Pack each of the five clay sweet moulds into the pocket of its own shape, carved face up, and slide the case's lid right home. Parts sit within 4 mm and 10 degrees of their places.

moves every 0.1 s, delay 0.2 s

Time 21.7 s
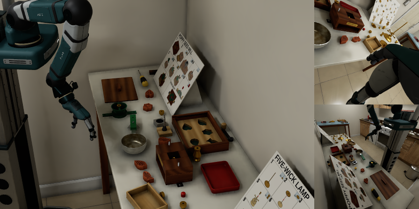C530 R424767655500600500577500436096t515488623i521606624m504606625e432636644

hold
R506496498500499500500
R514491495500498500500
R526485491500497500500
R537478488500495500500
R545473487500494500500
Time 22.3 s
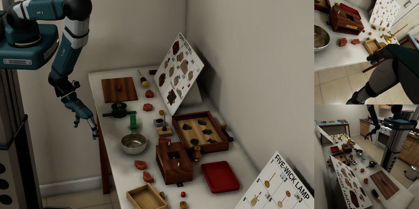C530 R428764654500600501578500438096t515488623i521606624m504606625e431633645

R549471487500494500500
R552470489500494500500
R553470492500493500500
R551472494500494500500
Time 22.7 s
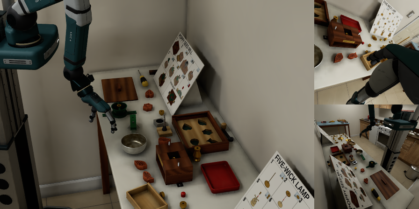C530 R447753648500600500583500444096t515488623i521606624m504606625e428614655

R547475496500494500500
R537480498500495500500
R527485500500497499500
R515492500
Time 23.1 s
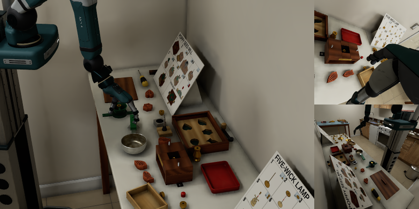C530 R468742646499600500588500452096t515488623i521606624m504606625e424603665

R506497500
hold
hold
hold
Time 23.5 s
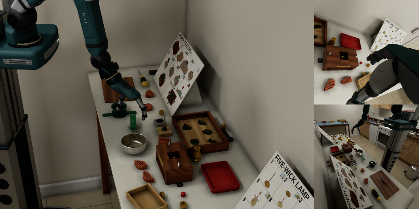C530 R473739646500600500589500454096t515488623i521606624m504606625e424602667

R500501501
R500506500e500506500
R500512500e499512500
R500517500e499517501
R500521500e500521500
R500526500e502525499
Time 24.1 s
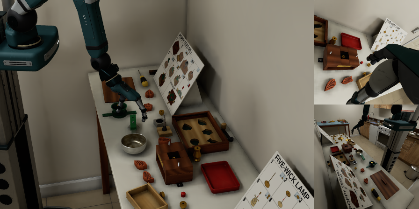C530 R473742646500600500589500454096t515488623i521606624m504606625e424604667

R500528500e504527498
R500523500e502523499
R500520500e500520500
R499520500e500520500
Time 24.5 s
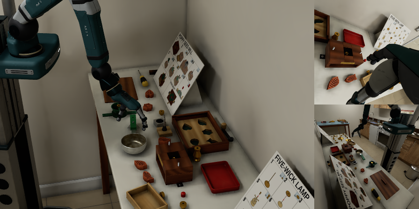C530 R473752646500600500589500454096t515488623i521606624m504606625e425615667

R499520500e500520500
R500519500e499519501
R500521500e500521500
R500521500e500521500
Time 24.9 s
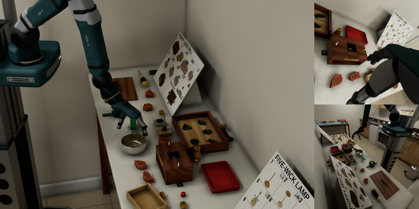C530 R473761646500600500589500454096t515488623i521606624m504606625e425623667

R500520500e499520500
R500521500e500521500
R500520500e500520500
R500520500e500520500
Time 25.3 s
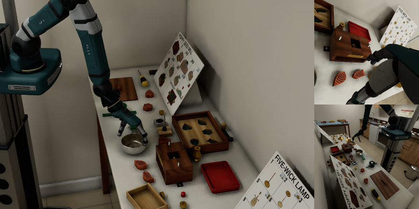C530 R473770646500600500589500454096t515488623i521606624m504606625e425632667

R500520500e500520500
R500520500e500520500
R500518500e499519501
R500516500e497517502
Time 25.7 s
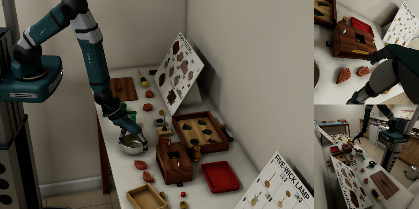C530 R473779646500600500589500454096t515488623i521606624m504606625e425641667

R500511500e496512502
hold
hold
hold
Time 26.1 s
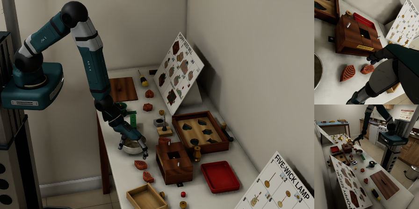C530 R473786646500600500589500454096t515488623i521606624m504606625e424648667

hold
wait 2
Ri499500500m500495500
Ri497500500m500471496
Ri495500500m501447477
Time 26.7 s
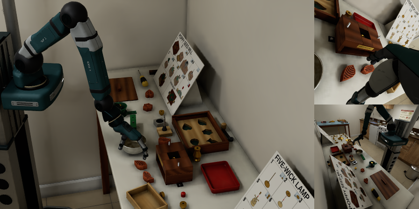C530 R473786646500600500589500454096t515488623i521606624m504606625e424648667

Ri495500500m502448460
Rm502469456
hold
Rm501498488
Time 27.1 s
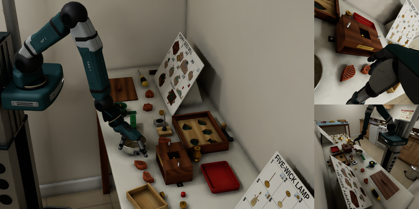C530 R473786646500600500589500454077t515488623i517605624m505554603e424649667

Rm500499496
hold
hold
hold
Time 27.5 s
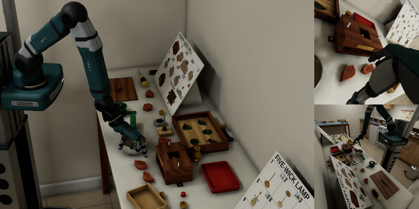C530 R473786646500600500589500454072t515488623i515605624m506543575e424649667

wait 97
R501500503495492502500t500511502i500483502
R503500505489483503500
R505500508483475504500t500513501i500486501
R505501509480471505500t500510500i500490500
R505501508483475504500t500509500i500490500
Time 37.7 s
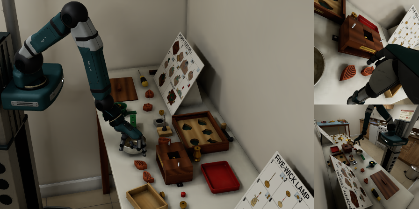C530 R474786646499600492594499465057t515496625i515592626m506543574e424649668

R504501505488483503500t500509500i500492500
R502501503494491501500t500509500
Rt500499500i500497500
R500500500500500500500t500508499i501488498m500500498
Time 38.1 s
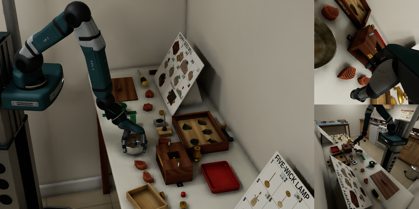C530 R476786648500595468600500500039t515508625i515580626m506543574e426649671

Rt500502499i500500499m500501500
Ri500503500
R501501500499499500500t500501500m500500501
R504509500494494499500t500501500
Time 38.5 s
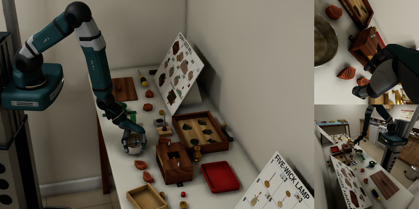C530 R476786649500594466600500502028t515515624i516572625m506543573e427650671

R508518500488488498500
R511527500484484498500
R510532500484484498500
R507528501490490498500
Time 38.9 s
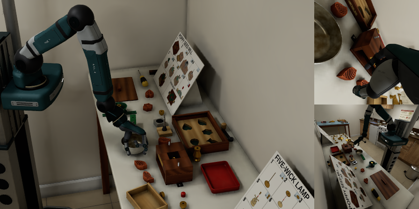C530 R478790648505591458599499511031t515515624i515578625m506544574e430654670

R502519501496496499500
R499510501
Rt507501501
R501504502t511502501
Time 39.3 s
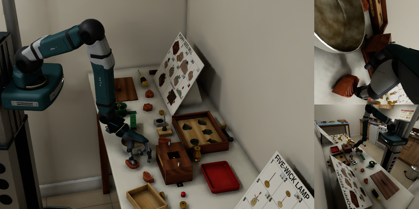C530 R481800647514583446596501527032t509514624i515578625m506544574e438666669

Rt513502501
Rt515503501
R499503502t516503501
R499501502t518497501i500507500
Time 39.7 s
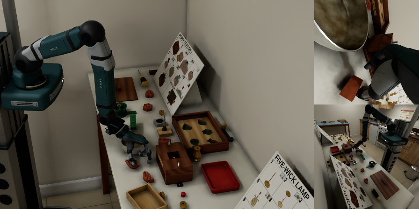C530 R482801647515582445596501527032t506514623i515578625m506544574e439667668

R498492502502502499500t519489501i500513500
R497483502504504499500t520487501
R490478501512513498500t515489500
R483476498520522498500t500495500
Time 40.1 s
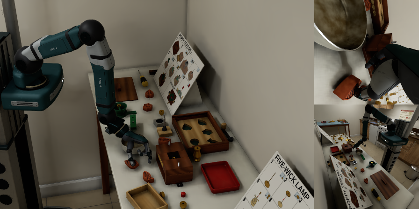C530 R481799647514583445596501527040t514510624i515585626m506544574e438665669

R478480497525528498500t490501500
R476485497526532497500t489503500
R478488498524531497500t492503500
R481491498521528498500
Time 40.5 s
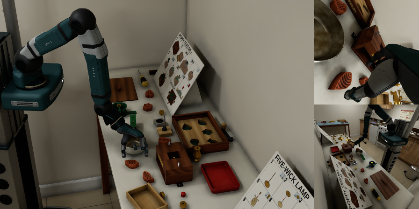C530 R474790648504594466600495499052t523500625i515591625m506544574e430654669

R486493498516521499500
R490495498510514500500
R495498498505507500500
hold
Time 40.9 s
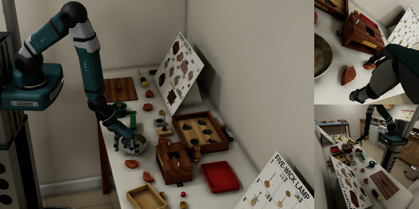C530 R466786648500600496591498458049t515503625i515591625m506544574e423648667

R500500499
hold
R500501499500501499500t500503500i500495500
R502507495504508497500
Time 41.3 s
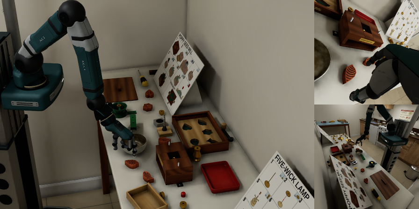C530 R465786648500600500588500452049t515503625i515591625m506544574e422647667

R504516490508516493500
R506525483512524489500t500503500
R506531480514528488500i500496500
R504531485511520491500i499500500
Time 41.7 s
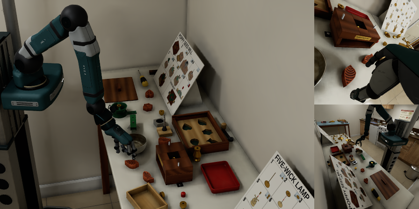C530 R467791646507599508579499439044t515506625i515586625m506544574e424650664

R502527494505509495500t500503500i500496500m500500499
R504516503t500500499i500502500m499500500
R508506509500498499500m500500501
R510501512499496500500t500499500m500500501
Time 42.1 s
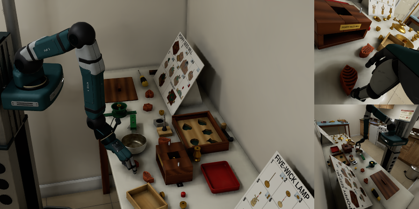C530 R469803641521596517562501421040t515509625i515583625m506544574e431664657

R511500513500495500500
R513500512500496500500
R514500510500496500500
R515500508500496500500
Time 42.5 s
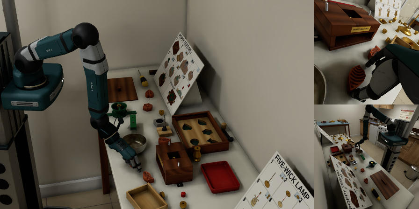C530 R474803646521596518566500425042t515507624i515586625m506544575e434666659

R516500507500497500500
R517500504500498500500
R515497502500498500500
R508485501499497500500
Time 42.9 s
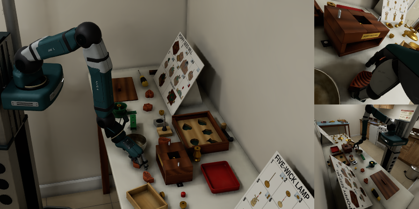C530 R480803650519596519570500428042t515507625i515586625m506544575e436666663

R498473501497495502500
R484467500491487507500
R474468499485479511500
R475475499486480510500
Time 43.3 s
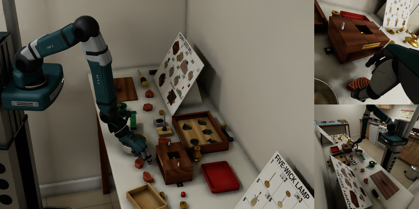C530 R482796650516597517574499433042t515508625i515586625m506544575e434661665

R482483499490485508500
R491491499495492505500
hold
R500500500
